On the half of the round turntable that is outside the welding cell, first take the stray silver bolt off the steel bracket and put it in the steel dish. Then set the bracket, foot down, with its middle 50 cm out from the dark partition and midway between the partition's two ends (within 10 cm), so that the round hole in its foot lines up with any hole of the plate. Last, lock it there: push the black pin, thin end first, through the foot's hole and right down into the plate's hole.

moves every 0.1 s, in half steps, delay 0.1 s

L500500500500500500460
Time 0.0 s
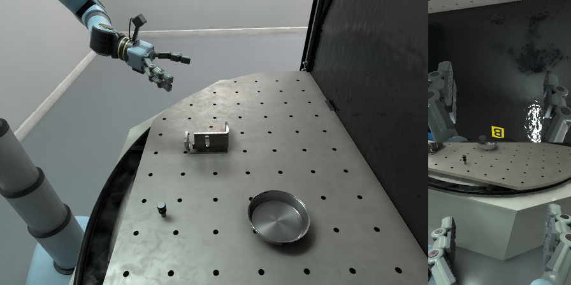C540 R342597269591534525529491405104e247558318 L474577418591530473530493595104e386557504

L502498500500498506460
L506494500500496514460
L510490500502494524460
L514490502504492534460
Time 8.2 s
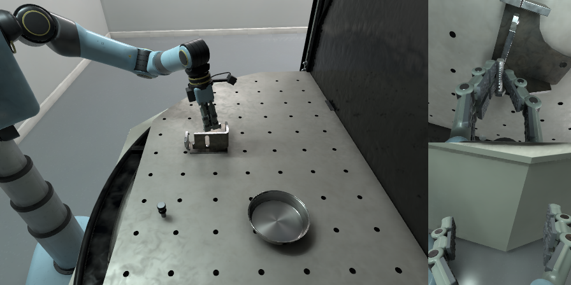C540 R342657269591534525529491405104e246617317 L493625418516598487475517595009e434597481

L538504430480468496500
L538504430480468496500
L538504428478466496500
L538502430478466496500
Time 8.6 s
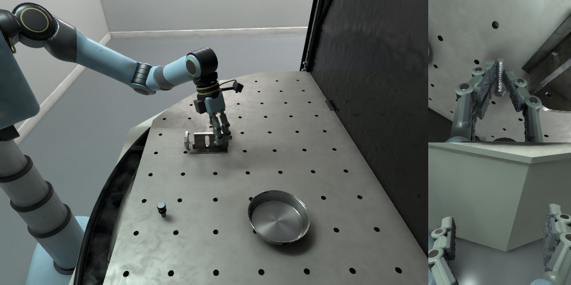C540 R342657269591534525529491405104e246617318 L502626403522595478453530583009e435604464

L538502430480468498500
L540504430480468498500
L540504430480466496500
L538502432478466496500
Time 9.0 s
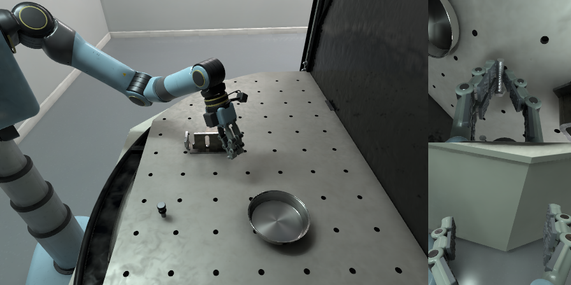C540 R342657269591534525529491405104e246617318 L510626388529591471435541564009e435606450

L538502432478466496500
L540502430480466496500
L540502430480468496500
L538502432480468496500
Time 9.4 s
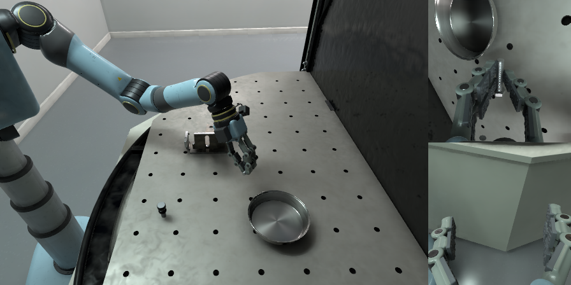C540 R342657269591534525529491405104e246617318 L519627373539586466423551540009e435606436

L538502432478466496500
L538502432478466496500
L538502432480466496500
L538502432480466496500
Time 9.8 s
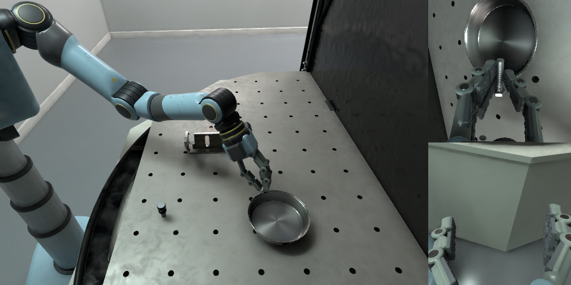C540 R342657269591534525529491405104e246617318 L527628359549579464418556512009e435601423

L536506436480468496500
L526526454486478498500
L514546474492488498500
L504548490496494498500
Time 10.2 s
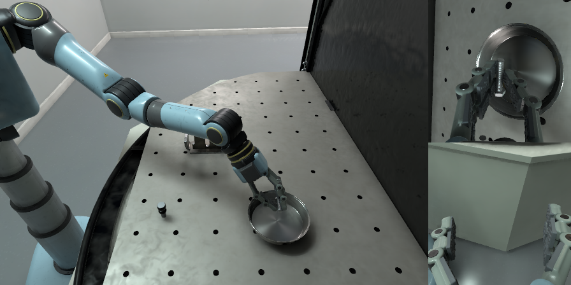C540 R342657269591534525529491405104e246617318 L534632347556575465418557490009e435592411

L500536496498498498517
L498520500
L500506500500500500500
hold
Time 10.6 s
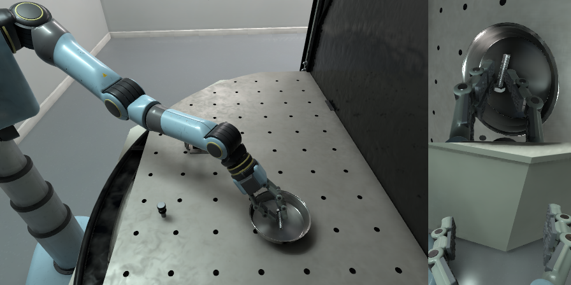C540 R342657269591534525529491405104e246617318 L534638346558574465419557487021e435592410

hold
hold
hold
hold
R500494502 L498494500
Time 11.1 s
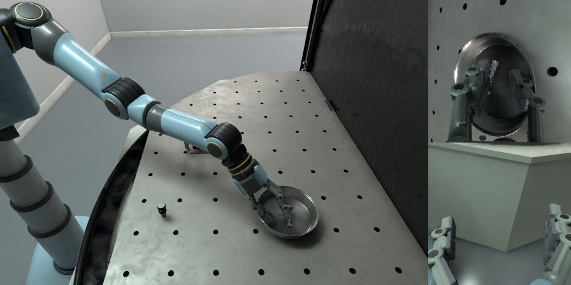C540 R342657269591534525529491405104e246617317 L534638346558574465419557487027e435591409

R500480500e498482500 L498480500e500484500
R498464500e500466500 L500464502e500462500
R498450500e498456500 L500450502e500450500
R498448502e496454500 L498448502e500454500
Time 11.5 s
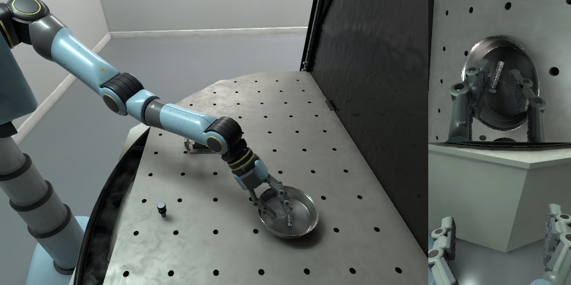C540 R342651269591534525529491405104e246613317 L534633346558574465419557487027e435588409

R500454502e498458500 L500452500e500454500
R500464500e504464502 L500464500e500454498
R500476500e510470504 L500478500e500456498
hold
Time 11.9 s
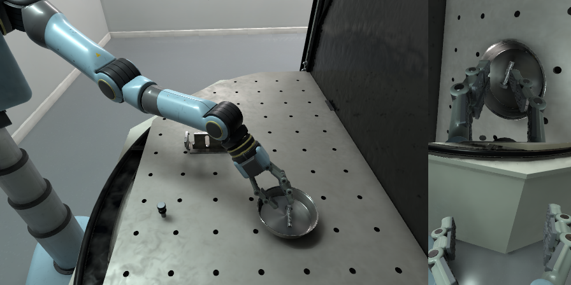C540 R342642269591534525529491405104e245604317 L534624346558574465419557487027e435578409

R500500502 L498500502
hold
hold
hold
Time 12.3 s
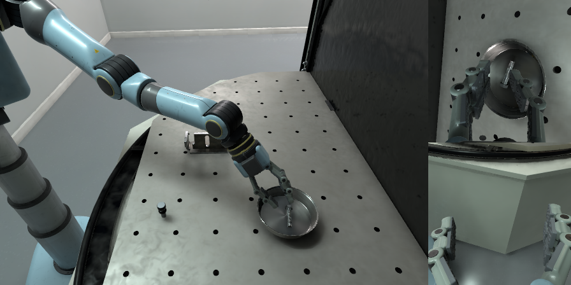C540 R342642269591534525529491405104e246603318 L534624346558574465419557487027e435575409

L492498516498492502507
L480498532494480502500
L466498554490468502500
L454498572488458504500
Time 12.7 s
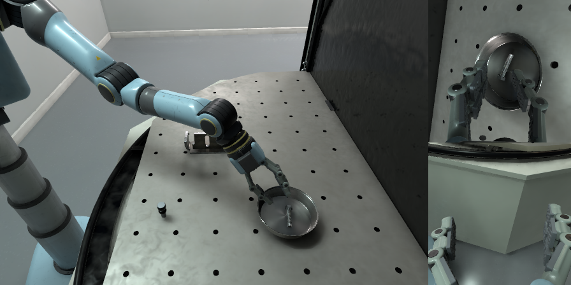C540 R342642269591534525529491405104e246603318 L531623351560574469420556478034e432581412

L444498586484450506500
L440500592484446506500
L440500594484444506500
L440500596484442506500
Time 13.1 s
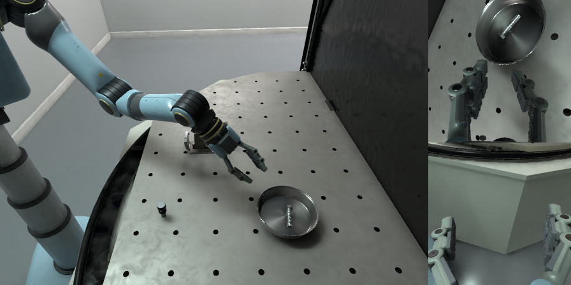C540 R342642269591534525529491405104e246603318 L519623369566573484433549445034e423600425

L440500596484442508500
L438500596484444508500
L438498596484444508500
L438498596484442508500
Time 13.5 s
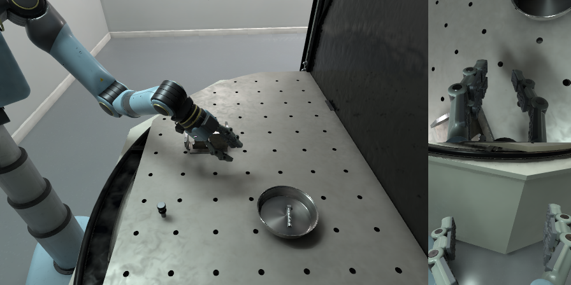C540 R342642269591534525529491405104e246603318 L506622389566575502460537416034e416608437

L438500596484442506500
L436500594486444506500
L440500588486448508500
L450502576488454508500
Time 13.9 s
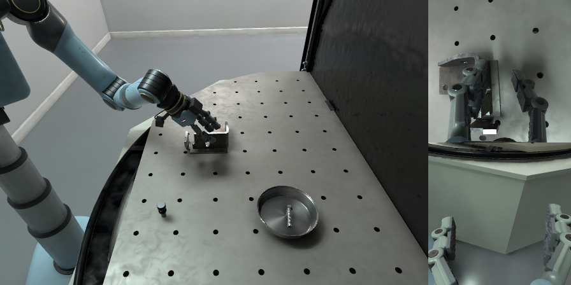C540 R342642269591534525529491405104e246603318 L492622409558579518496525403034e413611451

L468514550494470504500
L484524524498484502500
L494518508
L498506502500498502500
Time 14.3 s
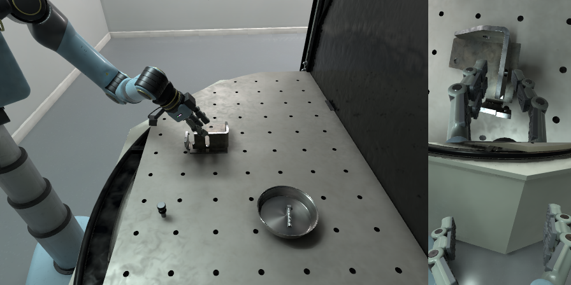C540 R342642269591534525529491405104e246603318 L486625418553581525514521403034e412611461

L500500502
hold
L502502500
L508516502500500502500
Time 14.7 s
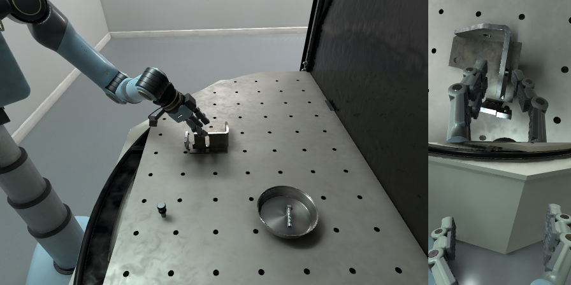C540 R342642269591534525529491405104e246603318 L487626418552582525514521403034e412611461

L516532502500498504500
L520546502
L520552500500500500500
L516546500
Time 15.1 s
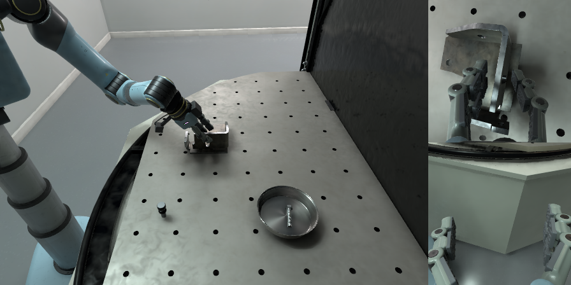C540 R342642269591534525529491405104e246603318 L490633419550583526514521403034e412611460

L510532500
L504516500
hold
hold
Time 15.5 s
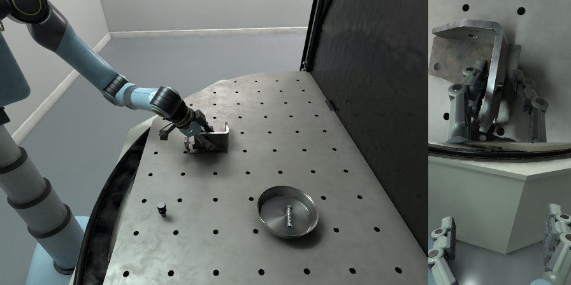C540 R342642269591534525529491405104e246603318 L492640419550583526514521403034e410612459

L500498500500500500466
hold
hold
hold
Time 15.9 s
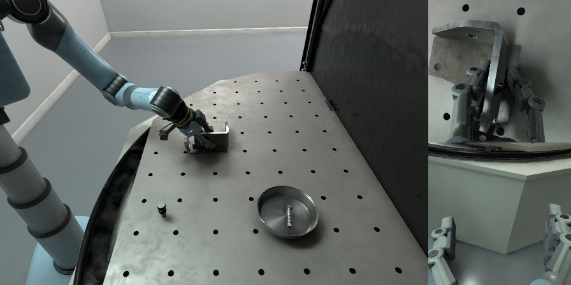C540 R342642269591534525529491405104e246603318 L492639419550583526514521403017e411612459

hold
hold
hold
hold
L500478498502502500500
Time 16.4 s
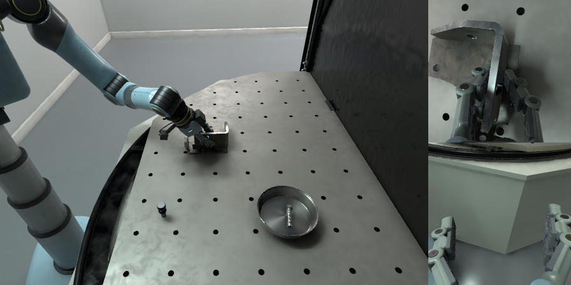C540 R342642269591534525529491405104e246603318 L492639419550583524514520403009e411612460

L498460488502504500500
R498498500 L492452458502512498500
L482450424504520496500
L476464402504524496500
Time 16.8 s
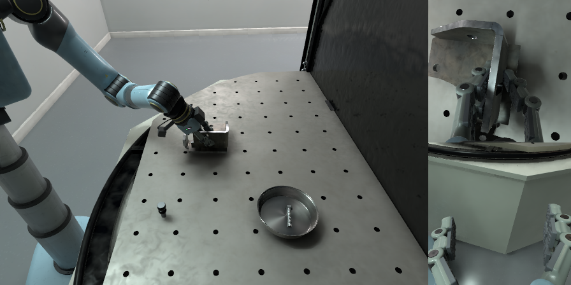C540 R343641270591534525529491405104e246603318 L491635413551584521508520402009e412612458

L478476396502528496500
L476488398502528498500
L476486400502528498500
L476488398502528498500
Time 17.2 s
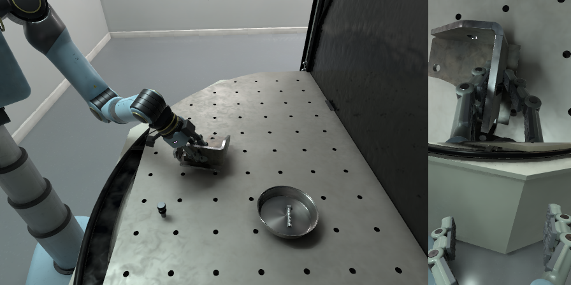C540 R343642269591534525529491405104e246602318 L487632391554583510488520403009e405615440

L476492400502528498500
L476496406502528498500
L478502418502524496500
L486510448502514496500
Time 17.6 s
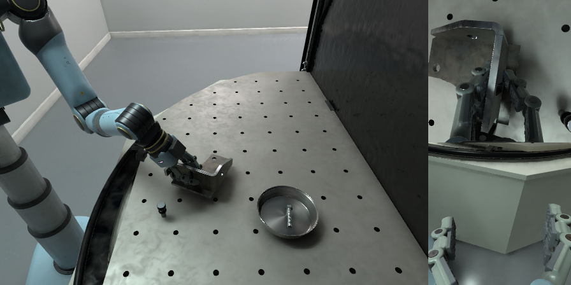C540 R342642269591534525529491405104e246602318 L482634370555584498468519407009e399615424

L492516478502506498500
L496508498
L496496502502500496500
L496488502
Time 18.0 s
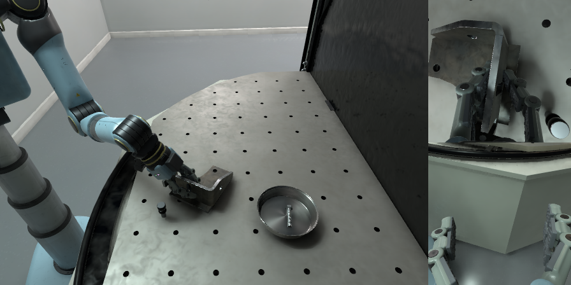C540 R343642269591534525529491405104e246603318 L481638365554584495463519409009e396614420

hold
hold
L498488502504500494500
L498492502
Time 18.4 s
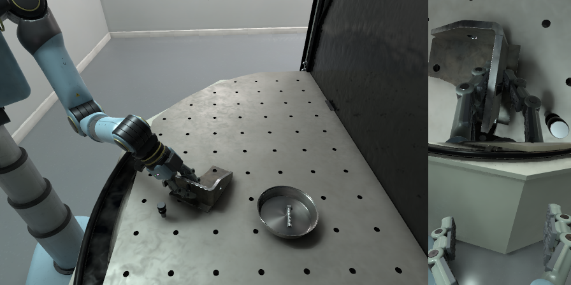C540 R343642269591534525529491405104e246602318 L481638365555584495463519409009e396614420

L496496500
L496498500
L498496500
hold
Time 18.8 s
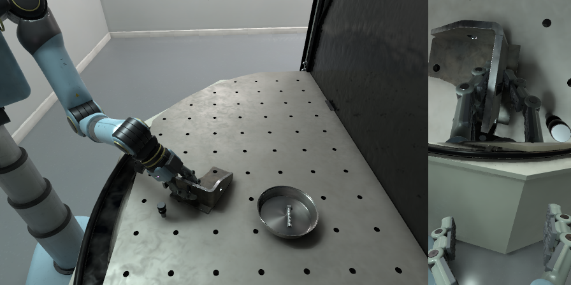C540 R342642269591534525529491405104e246603318 L482640365556583496464520409009e396615420

L496492502504500496500
hold
hold
L498500502502500498524
hold
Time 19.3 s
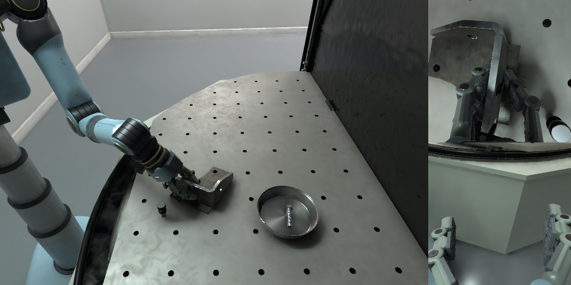C540 R342642269591534525529491405104e246602318 L481640365556583496464520409009e395615420

hold
hold
hold
hold
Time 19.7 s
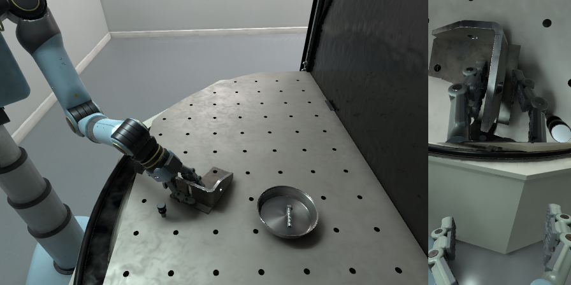C540 R342642269591534525529491405104e246603318 L481639365556582497464521409033e395615420

L498496502
L494476504
L486454506
L476436504498504502500
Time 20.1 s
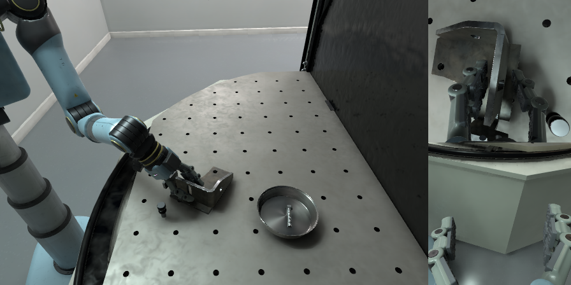C540 R342642269591534525529491405104e246603318 L480636365557582497464521409033e395615420

L466432498496510506507
L460450486494520510500
L456476474492528514500
L454494470492530516500
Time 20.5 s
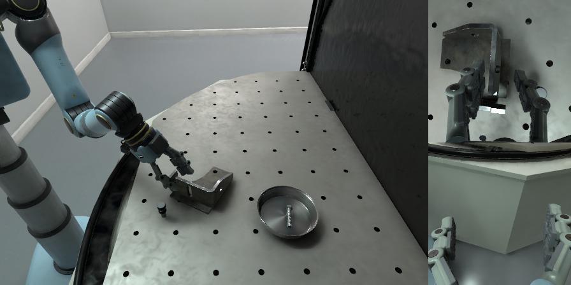C540 R342642269591534525529491405104e246603318 L473624364552585488454516413040e394614419

L452498468492530516500
L452500468492530518500
L456502470492530516500
L472514480494520512500
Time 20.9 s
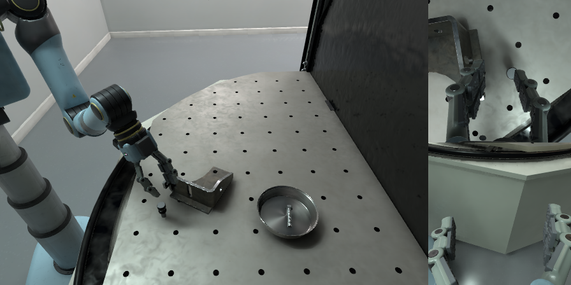C540 R342642269591534525529491405104e246603318 L463624357537589473435505424040e394615419

L486526490496510506500
L496520496
L498506500
hold
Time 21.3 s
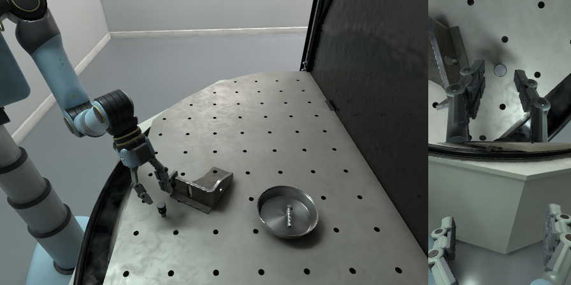C540 R342642269591534525529491405104e246603318 L460628355532589469430501429040e393616420

hold
L504524496
L508548492
L506550492
L506534494
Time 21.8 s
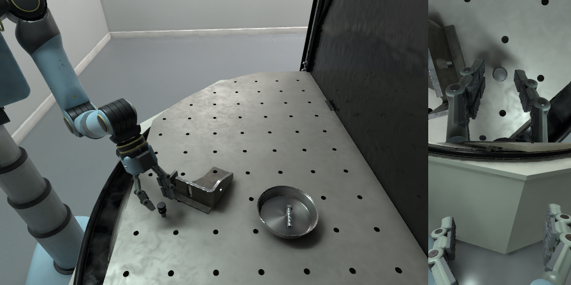C540 R342642269591534525529491405104e246603318 L461634354532590469430500429040e392616421

L502518498
hold
hold
L500498500500500500460
hold
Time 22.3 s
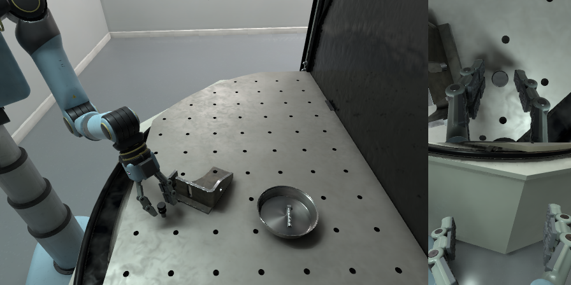C540 R342642269591534525529491405104e246602318 L462638353532590469430500429040e392617422

hold
hold
hold
hold
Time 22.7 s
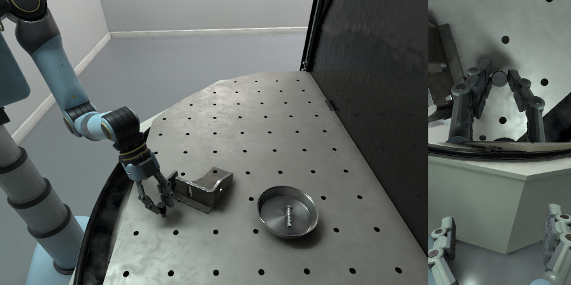C540 R342642269591534525529491405104e246603318 L462638353532590469430500429022e392617422

hold
hold
L500476500
L500448502
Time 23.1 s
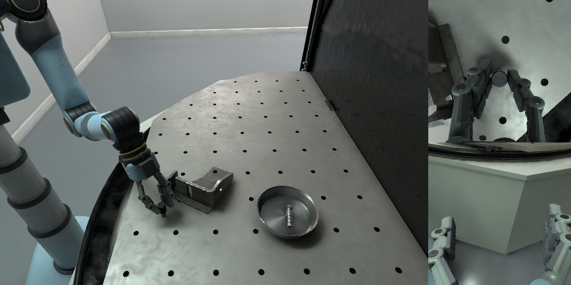C540 R342642269591534525529491405104e246603318 L462637353532590469430500429021e392617422

L504422506500498500500
L512410514500494500500
L528414532500490500500
L544434552500486500500
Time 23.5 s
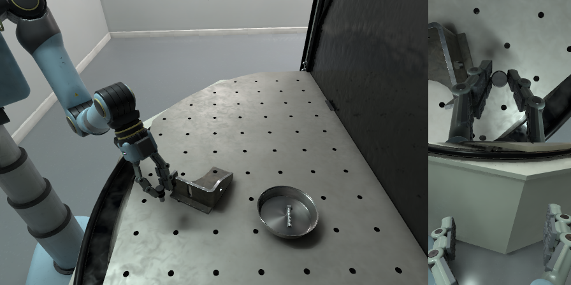C540 R342642269591534525529491405104e246603318 L464621355533589469432500427021e397614419

L558470566500482502500
L566502574500480502500
L566526576500480500500
L564540574500482498500
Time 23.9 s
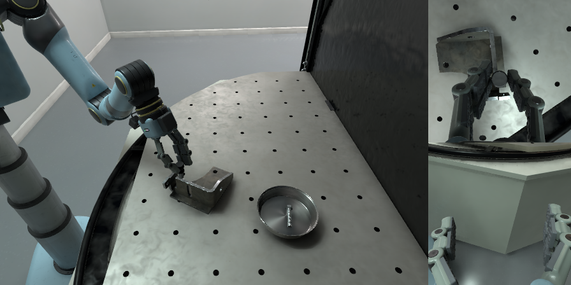C540 R342642269591534525529491405104e246603318 L476616369536590474442500419021e410610429

L562546572500482498500
L560546572502482500500
L558544568500482500500
L554542560500484498500
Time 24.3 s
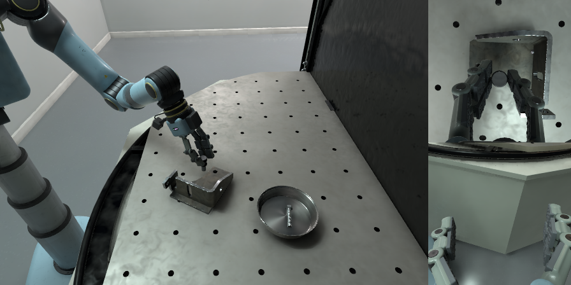C540 R342642269591534525529491405104e246603318 L490626384539590480453501412021e417609446

L534540540500490498500
L512534518
L502518504
hold
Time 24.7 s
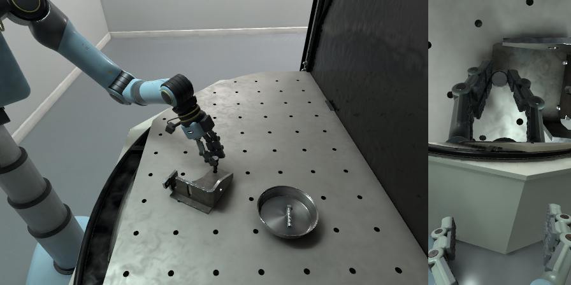C540 R342642269591534525529491405104e246603318 L496634392541590482459500409021e419607454

hold
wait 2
L498498498
hold
hold
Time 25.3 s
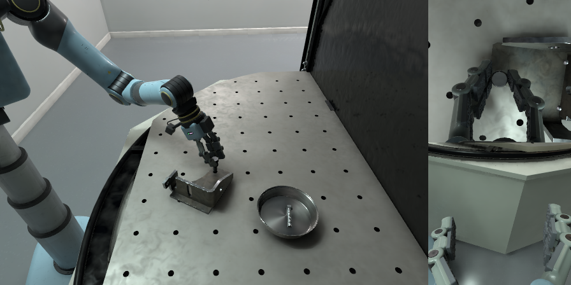C540 R342642269591534525529491405104e246603318 L496635391541589482459501409021e418607454

hold
L500502500
L500504500
L500506500
L498506500
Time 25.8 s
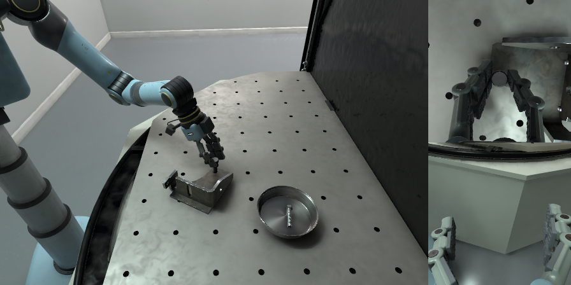C540 R342642269591534525529491405104e246603318 L496635391541589482459501409021e418608454

L498504500
hold
hold
L500504500
L500508500
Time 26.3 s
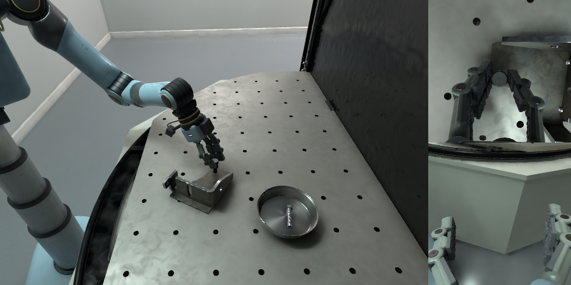C540 R342642269591534525529491405104e246603318 L496636391541589482459501409021e418608454

L500508500
L500506500
L500504500
hold
